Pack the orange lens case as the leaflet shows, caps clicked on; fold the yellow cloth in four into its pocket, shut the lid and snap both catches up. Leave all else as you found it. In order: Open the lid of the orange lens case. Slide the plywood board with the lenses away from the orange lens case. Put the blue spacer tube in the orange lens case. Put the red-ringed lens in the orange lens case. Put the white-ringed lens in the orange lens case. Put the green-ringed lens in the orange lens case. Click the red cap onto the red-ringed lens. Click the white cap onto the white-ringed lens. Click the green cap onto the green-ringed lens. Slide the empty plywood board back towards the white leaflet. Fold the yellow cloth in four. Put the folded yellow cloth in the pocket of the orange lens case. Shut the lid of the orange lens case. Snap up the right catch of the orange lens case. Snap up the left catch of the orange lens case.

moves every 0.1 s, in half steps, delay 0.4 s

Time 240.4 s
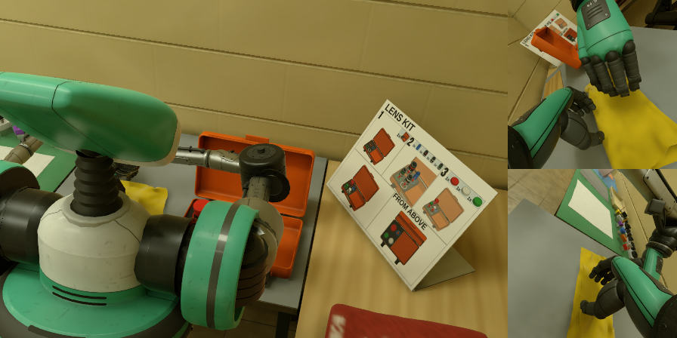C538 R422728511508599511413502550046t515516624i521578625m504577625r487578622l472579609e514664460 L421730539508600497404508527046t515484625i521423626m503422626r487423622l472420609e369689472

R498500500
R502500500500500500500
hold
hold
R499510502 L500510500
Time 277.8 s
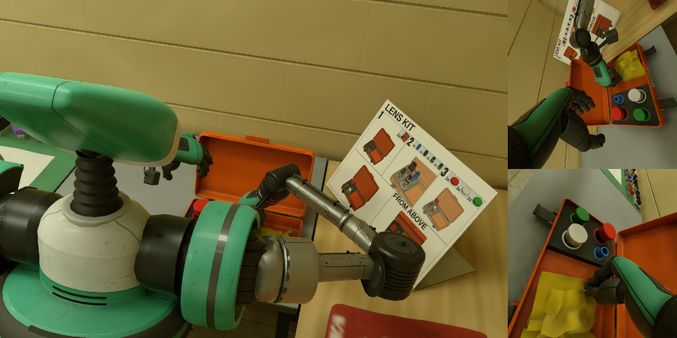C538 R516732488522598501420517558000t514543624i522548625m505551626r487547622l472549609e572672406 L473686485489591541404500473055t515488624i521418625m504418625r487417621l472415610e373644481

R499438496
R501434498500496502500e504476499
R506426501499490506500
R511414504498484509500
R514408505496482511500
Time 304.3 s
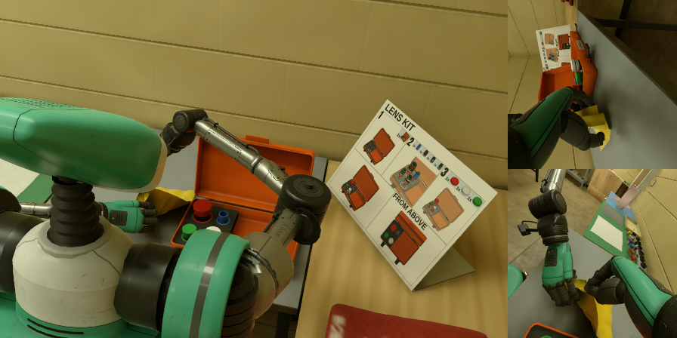C538 R449704494497600492405500530000t513546623i521547624m505553627r487547622l472549609e534665435 L442730490509564576401500511047t515484624i521421626m504423625r487422622l472421609e335675440

Lt500494499i500506499m500503500r500506500l500507500
Lt500498500i500501500m500501500r501500500l500501500
Lt500495499i500504499m500502499r500503500l500503500
Lt501489497i500507498m500504499r500505500l500505500
Lt501488497i500508498
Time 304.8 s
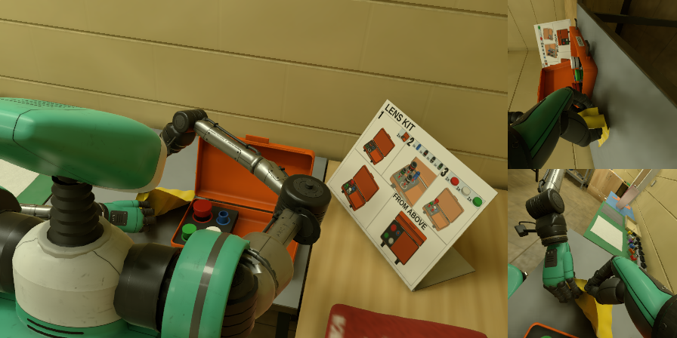C538 R449704494497600492405500530000t513546623i521547624m505553627r487547622l472549609e534665435 L441730490506565576400500508026t515474624i521433626m504433625r487433622l472431609e335675440

L496498499t501492498i500504499r500503500l501503500
L491498496t500503501i500498501m500499500r500498500l501497500
L488496493t499510503i500493502m500497501r500494500l500494500
L487496491m500498501r500495500l500496500
L487496491t499507502i500495501m500498501r500496500l500497500
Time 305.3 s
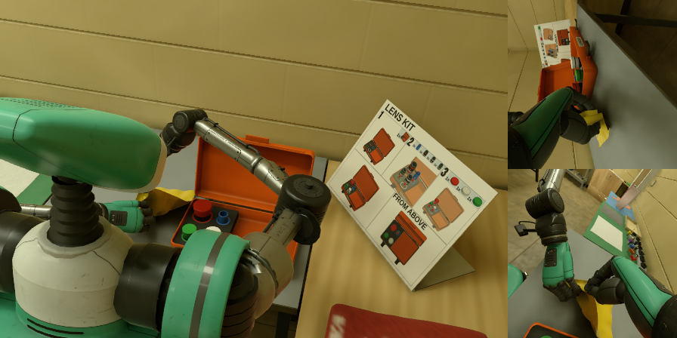C538 R449704494497600492405500530000t513546623i521547624m505553627r487547622l472549609e534665435 L441730490506565576400500508008t516463622i521441624m504438624r487440622l472438609e335675440

L489496488
L491494488
L491494488
L492496492
L497498495
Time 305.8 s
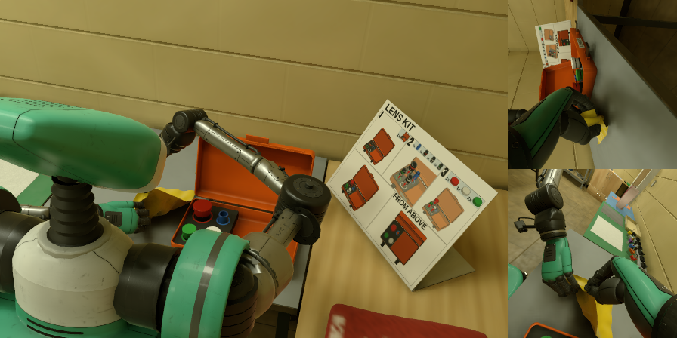C538 R449704494497600492405500530000t513546623i521547624m505553627r487547622l472549609e534665435 L438729489506564576400500508020t515470624i521435625m504435625r487434622l472433609e332673437

hold
hold
hold
L501494504i500501500r500501500l500501500
L503488505
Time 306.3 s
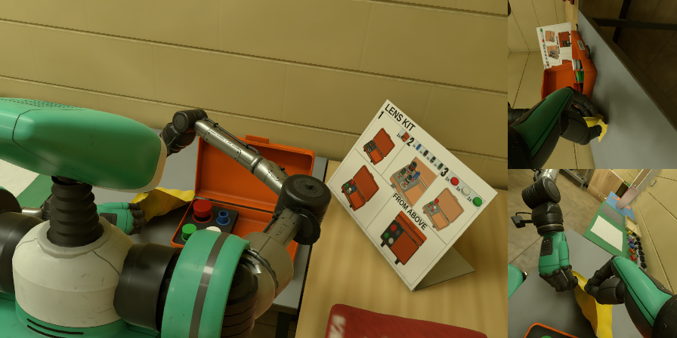C538 R449704494497600492405500530000t513546623i521547624m505553627r487547622l472549609e534665435 L436728486506564576400500508021t515471625i521435626m504435625r487434622l473432609e331672435

L506486507
L505486505t500499500
hold
L501496502
hold
hold
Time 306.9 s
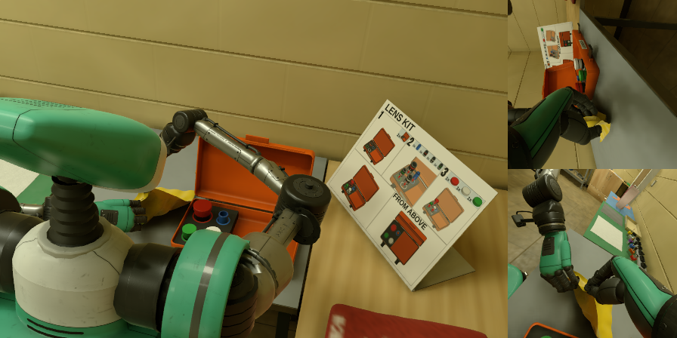C538 R449704494497600492405500530000t513546623i521547624m505553627r487547622l472549609e534665435 L437726487506565576400500508021t515472625i521436626m504435625r487435622l472433609e331671436

hold
L500500500504500499500m500501500r500501500
L501504502514498498500
L501508504527498499500
L502508506534500497500
L500508506534502497500
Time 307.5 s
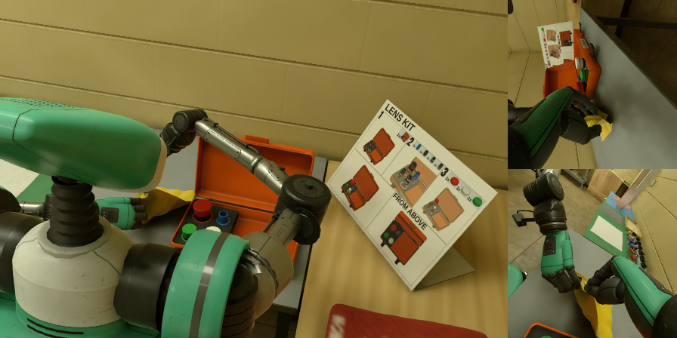C538 R449704494497600492405500530000t513546623i521547624m505553627r487547622l472549609e534665435 L437725488506564577400500508020t515471625i521436625m504435625r487435622l472433609e331671436

L499504504522500498500
L500500500510500499500
hold
hold
hold
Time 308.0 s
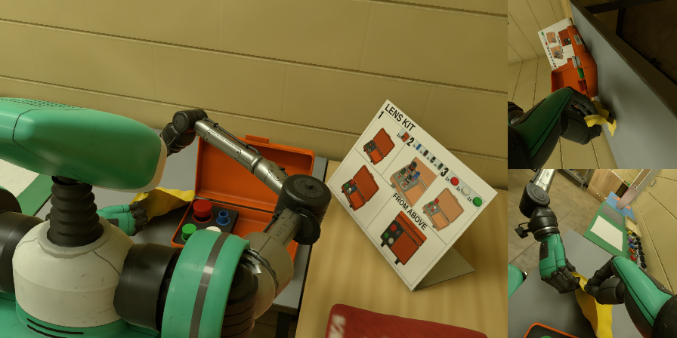C538 R449704494497600492405500530000t513546623i521547624m505553627r487547622l472549609e534665435 L437727490507543590400500507020t515471625i521436626m504436625r487436622l472433609e331677434

L501498502t500498500i500502500m500501500r500502500l500501500
Lt500494500i500505500m500505500r500506500l500505500
Li500506500
Lt500494500i500506500m500505500r500506500l500506500
Lt500495500i500506500m500505500r500506500l500506500
Lt500495500i500506500m500505500r500506500l500506500
Lt500495500i500506500m500506500r500506499l500506500
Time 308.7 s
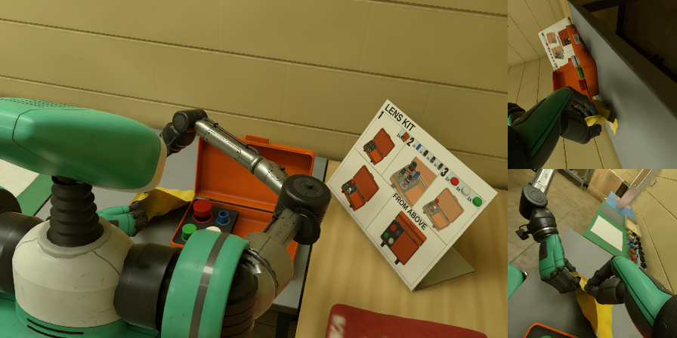C538 R449704494497600492405500530000t513546623i521547624m505553627r487547622l472549609e534665435 L438726490507542590400500507014t515467625i521439626m504439626r487439622l472436609e332677434

Lt500494500i500506500m500506500r500506499l500506500
Lt500493499i500507498m500506499r500506500l500506500
Lt500492499m500506499l500505500
Lt501489496i500507497m500503498
Lt504472489i498514494m500507496
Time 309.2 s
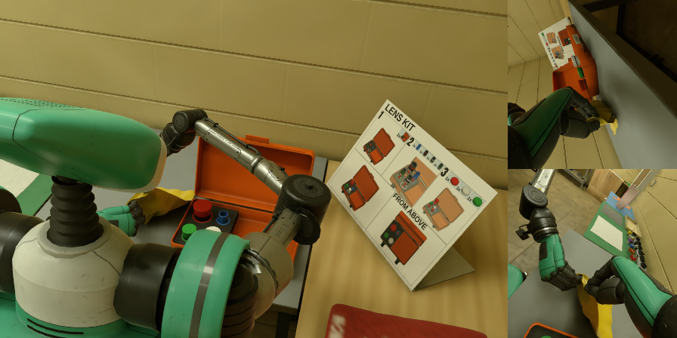C538 R449704494497600492405500530000t513546623i521547624m505553627r487547622l472549609e534665435 L438726490507542590400500507000t515461625i521446626m504445626r487447622l472444610e332677434

Lt506458479i497521490m501511494
Lt508453474i498523488m501512493
hold
Lt508455475
hold
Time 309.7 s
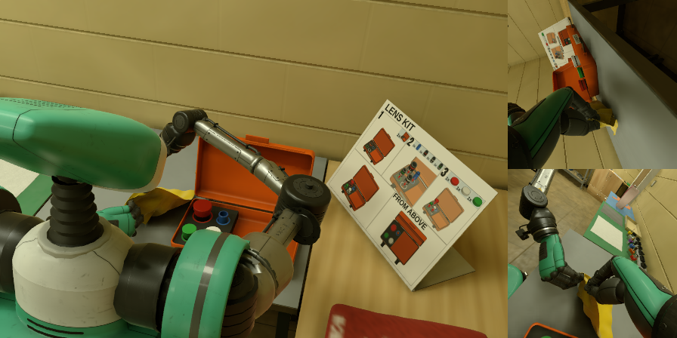C538 R449704494497600492405500530000t513546623i521547624m505553627r487547622l472549609e534665435 L438726490507542590400500508000t513463626i520451625m504449626r487452623l472451610e332677434

hold
hold
hold
hold
hold
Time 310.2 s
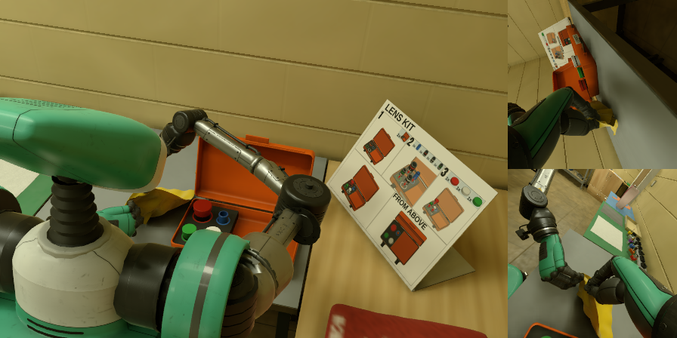C538 R449704494497600492405500530000t513546623i521547624m505553627r487547622l472549609e534665435 L438726490507542590400500508000t513461626i521450625m507449626r487452622l472451610e332677434

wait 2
R504492509 L501490504494500500500
R507484519 L504478507488502501500
R509478525 L506468507484504502500
R509476527 L507466504480504503500
R509472527 L507460504478504504500
R509470525 L507456504476504504500
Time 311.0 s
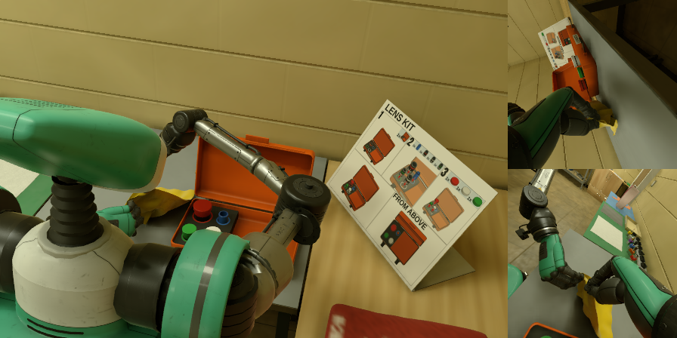C538 R450704494497600492405500530000t513546623i521547624m505553627r487547622l472549609e534665435 L438726490507544590400500508000t513461626i521450625m507449626r487452622l472451610e332677434

R509470525 L509450502474504505500
R509468525 L511448501472504505500
R509466525500498500500 L512444499470504504500
R510464522 L512440499470504504500
R509464520 L512438499470504504500
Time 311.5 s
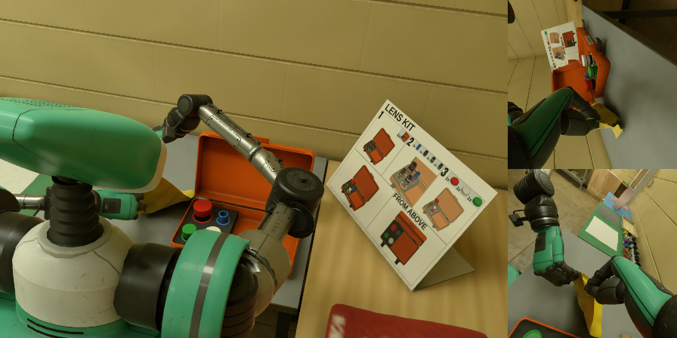C538 R452697501497600492405500530000t513546623i521547624m505553627r487547622l472549609e530662437 L439717492508559581401499511000t513461626i521450625m507449626r487452622l472451610e331670437

R509464518 L514438498469504506500e521470532
R506464517 L514436498469504506500
R506466515 L516436498470506504500
R505464513 L516436498470506504500
R504466509 L516438498472504505500
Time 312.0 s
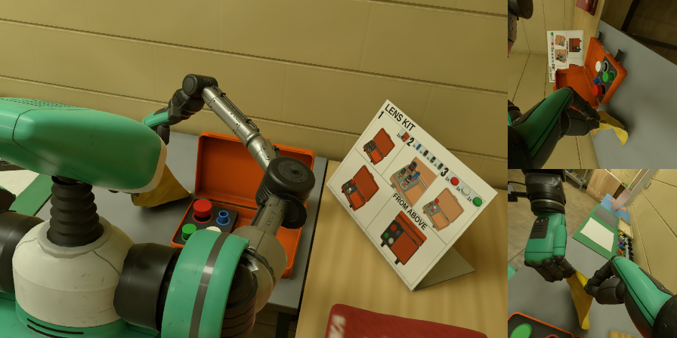C538 R454689507497600492404500529000t513546623i521547624m505553627r487547622l472549609e525658439 L442703491508577563401498515000t513461626i521450625m507449626r487452622l472451610e334663443

R504468507 L516440498474504505500
R503470505500498500500e490476501 L514442498474504505500
R503472503 L512446499476504504500
R502476499 L512452499480502503500
R501478496 L512458497482502503500
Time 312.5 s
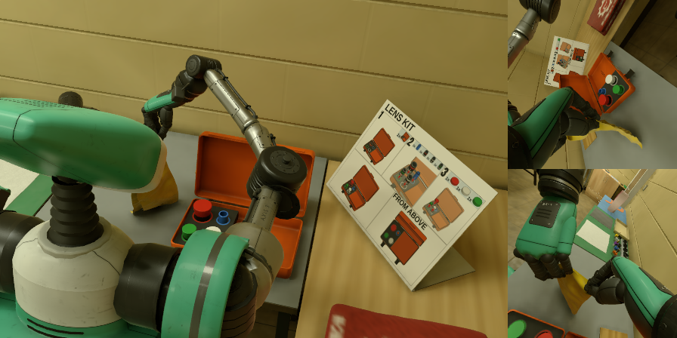C538 R456679511497600492404500529000t513546623i521547624m505553627r487547622l472549609e520652441 L447685489507592538402498521000t513460626i521450625m507449626r487452622l472451610e344656453

R501480496 L509464496484502502500
L505478497
R499496498
hold
hold
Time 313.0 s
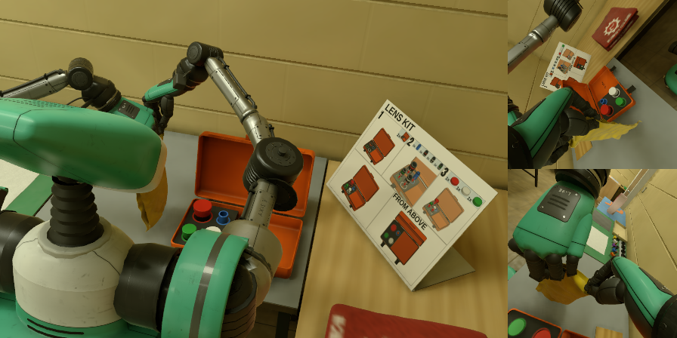C538 R456673511497600491404500528000t513546623i521547624m505553627r487547622l472549609e519648441 L449674488505598521403500524000t513460626i521450625m507449626r487452622l472451610e351653458

hold
hold
hold
hold
hold
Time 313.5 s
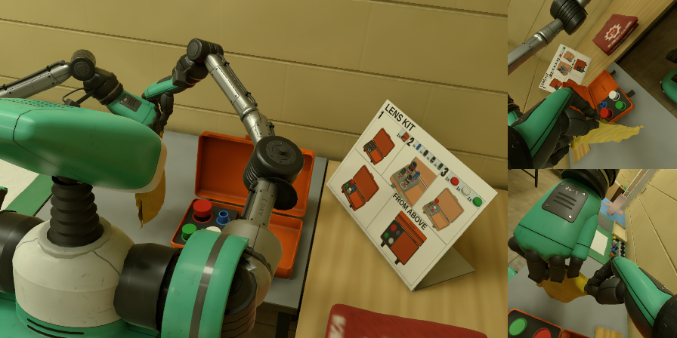C538 R456672511497600492404500528000t513546623i521547624m505553627r487547622l472549609e519648441 L450671488505598517403501524000t513460626i521450625m507449626r487453622l472451610e352652460

hold
hold
hold
hold
hold
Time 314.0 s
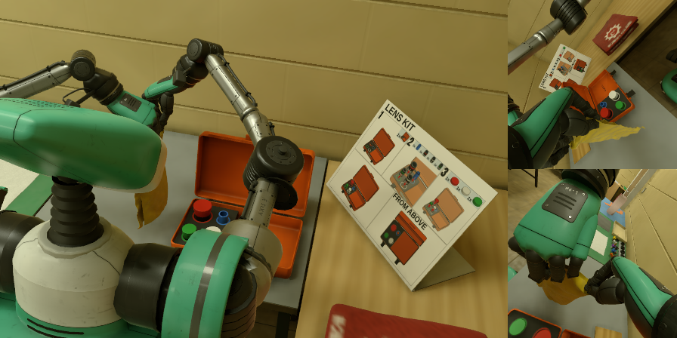C538 R456672511497600492404500528000t513546623i521547624m505553627r487547622l472549609e519648441 L450671488505598517403501524000t513460626i521450625m507449626r487453622l472451610e352652460

hold
hold
R523488494 L521488494e517484508
R546476488500498500500 L544476488
R562468484 L560470484
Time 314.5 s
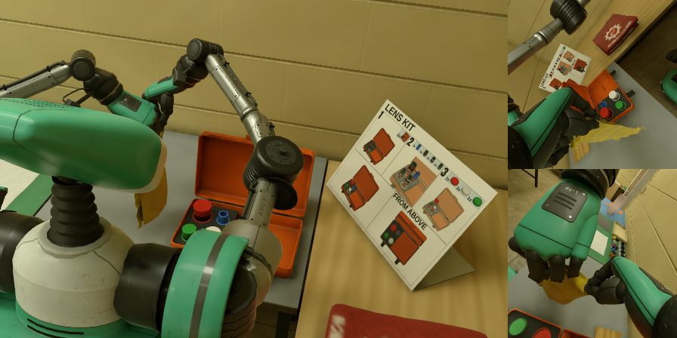C538 R456672511497600492404500528000t513546623i521547624m505553627r487547622l472549609e519648441 L450671488505598517403501524000t513460626i521450625m507449626r487453622l472451610e352652460

R562472484500498500500 L564472483
R562474486 L562474486
R562478484 L562478486500500500500
R564484483 L564484483
R566490483 L566490483e553480513
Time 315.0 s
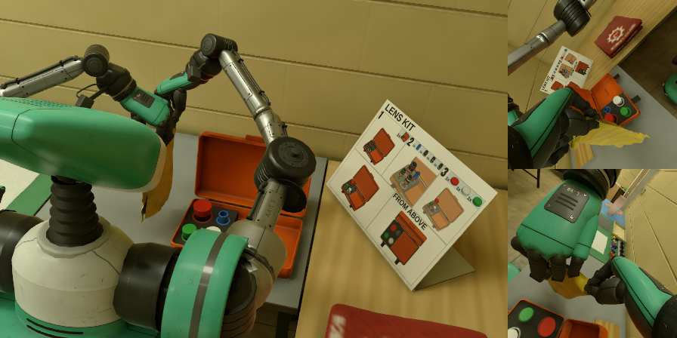C538 R465667509497600492404499527000t513546623i521547624m505553627r487547622l472549609e524647439 L459667486505598517403500524000t513460626i521450625m507449626r487453622l472451610e358649463

R566496483e538498478 L566496483e551482514
R566498483 L566498483e552488509
R566502483 L565502481e558488508
R564506483 L564506483
R559516482 L560514484
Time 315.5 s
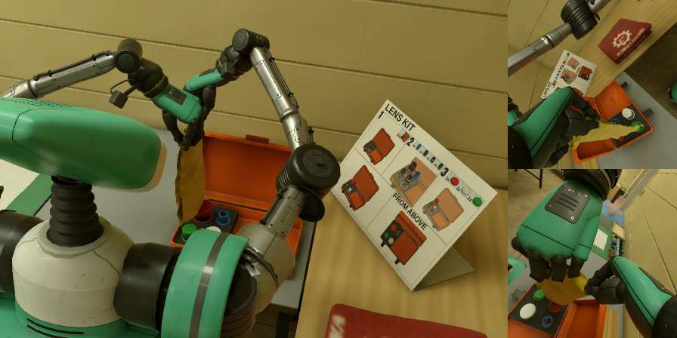C538 R484663504497600492404500527000t513546623i521547624m505553627r487547622l472549609e537647433 L478663482504599517403500524000t513460625i521450625m507449626r487453622l472451610e376643468

R554526486500498500500 L556526483
R548534487502498499500 L548534485
R544540488 L544538488
R542542487501500498500 L543540489
R542542487 L542542487
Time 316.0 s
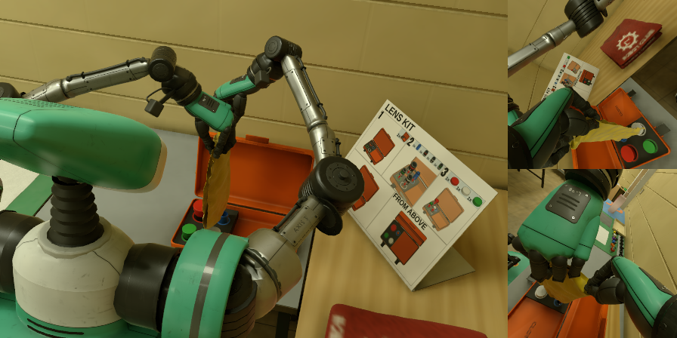C538 R500666500497600492404499527000t513546623i521547624m505553627r487547622l472549609e546650427 L494666477504599517403500524000t513460625i521450625m507449626r487453622l472451610e390642470

R542542487502500499500 L540542487e529508499
R543542489 L542544487
R543542489 L542542487
R541542489502500499500e520512474 L542542487
R542542487 L543540489
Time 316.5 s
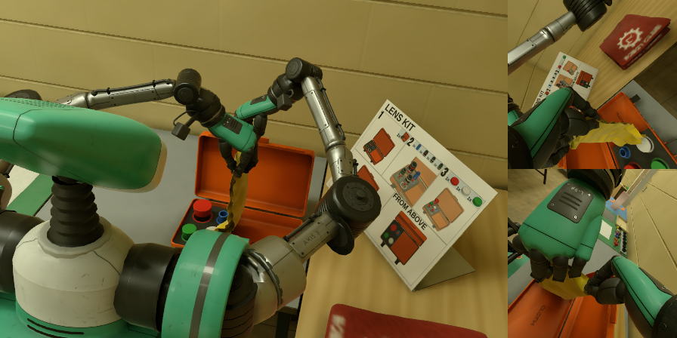C538 R511676498498600494404500526000t513546623i521547624m505553627r487547622l472549609e552655422 L504675475504599516403500525000t513460625i521450625m507449626r487453622l472451610e397645470

R544540486 L542540487
R544540486502500499500 L544540486
R544538486 L544538486
R546538486 L546538486
R544538486 L545538484
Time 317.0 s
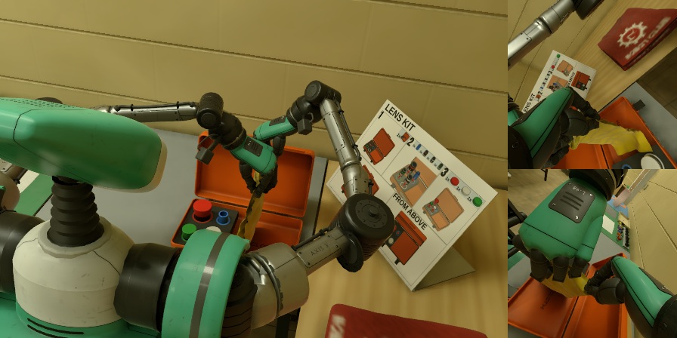C538 R522687495498600495404500526000t513546623i521547624m505553627r487547622l472549609e557659415 L516687472504599516403500524000t513460625i521450625m507449626r487453622l472451610e407649469

R544538486502500499500 L544538486
R542538487504500499500 L542538487e541512483
R542538487 L542538487e541510481
R542538487503500497500 L542536487
R542536487 L540536487
